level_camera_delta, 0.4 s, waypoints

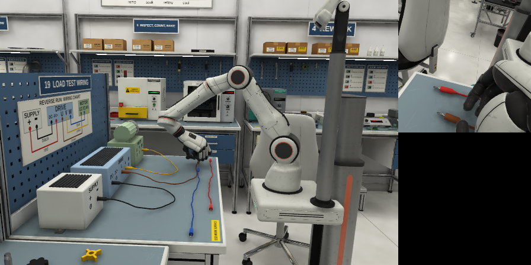R 4 446 1541, 8 93 37, 99 -2 -17, 9, tips 25 45 154, 25 88 157, 9 62 105, -14 57 94, -31 56 84. Base. Camera 467, 0 19 98, 100 -2 0

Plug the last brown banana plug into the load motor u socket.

R502526515500499500501t500500500i500500500m500500500r500500499l500500500 B500500500
